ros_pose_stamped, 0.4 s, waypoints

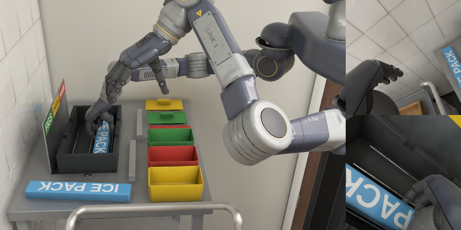R 621 -346 39, -21 4 -98, 97 -13 -21, 28, tips 15 17 124, 15 76 125, 7 45 62, -10 42 56, -22 42 51. L 535 49 389, 0 0 -100, -100 0 0, 96, tips 15 12 123, 21 -106 124, 4 -106 125, -13 -107 122, -28 -104 102. Base. Camera 623 802 754, -19 -85 -49, -98 20 2
right_pose: {position: {x: 0.6208, y: -0.3456, z: 0.0388}, orientation: {x: -0.749, y: -0.654, z: 0.064, w: 0.086}}
right_gripper: {position: 0.0284}
right_thumb: {thumb_x: 0.0151, thumb_y: 0.0173, thumb_z: 0.1242}
right_index: {index_x: 0.0155, index_y: 0.0763, index_z: 0.1254}
right_middle: {middle_x: 0.0066, middle_y: 0.0452, middle_z: 0.0625}
right_ring: {ring_x: -0.0101, ring_y: 0.0422, ring_z: 0.0562}
right_little: {little_x: -0.0220, little_y: 0.0421, little_z: 0.0512}
left_pose: {position: {x: 0.5355, y: 0.0487, z: 0.3892}, orientation: {x: 0.707, y: -0.707, z: -0.002, w: 0.001}}
left_gripper: {position: 0.0960}
left_thumb: {thumb_x: 0.0151, thumb_y: 0.0120, thumb_z: 0.1231}
left_index: {index_x: 0.0211, index_y: -0.1057, index_z: 0.1242}
left_middle: {middle_x: 0.0040, middle_y: -0.1062, middle_z: 0.1253}
left_ring: {ring_x: -0.0125, ring_y: -0.1069, ring_z: 0.1215}
left_little: {little_x: -0.0281, little_y: -0.1044, little_z: 0.1022}
base: {forward: 0.0000, left: 0.0000, turn_left: 0.000}

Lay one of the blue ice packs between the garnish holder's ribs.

right_pose: {position: {x: 0.6218, y: -0.3458, z: 0.0374}, orientation: {x: -0.750, y: -0.655, z: 0.054, w: 0.074}}
right_gripper: {position: 0.0130}
right_thumb: {thumb_x: 0.0182, thumb_y: 0.0517, thumb_z: 0.1140}
right_index: {index_x: 0.0197, index_y: 0.0441, index_z: 0.1153}
right_middle: {middle_x: 0.0067, middle_y: 0.0452, middle_z: 0.0624}
right_ring: {ring_x: -0.0106, ring_y: 0.0417, ring_z: 0.0567}
right_little: {little_x: -0.0217, little_y: 0.0421, little_z: 0.0513}
left_pose: {position: {x: 0.5352, y: 0.0490, z: 0.3893}, orientation: {x: 0.707, y: -0.707, z: -0.001, w: 0.001}}
